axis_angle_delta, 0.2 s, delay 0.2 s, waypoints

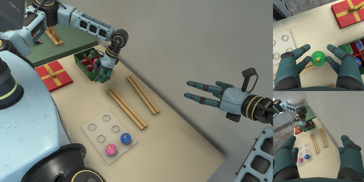R 520 -197 355, 14 88 -45, 91 -29 -30, 112, tips 19 -66 131, 19 66 131, -19 66 131, -19 -66 131. L 383 243 141, -45 17 -88, 35 93 -1, 42, tips 19 29 131, 19 -28 131, -19 -29 131, -19 29 131. Base. Camera 103 -323 743, 46 48 -75, 77 -63 7

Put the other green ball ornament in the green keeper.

right position: 0.0 -0.1 0.0; rotation: -0.91 0.41 -0.01 0.1
left position: 1.2 5.2 -0.1; rotation: 0.02 -0.01 1.00 28.6; gripper: 4.1; index: 0.0 0.0 0.0; middle: 0.0 0.7 -0.1; ring: 0.0 -0.6 -0.1
base: 0.0 0.0 0.0
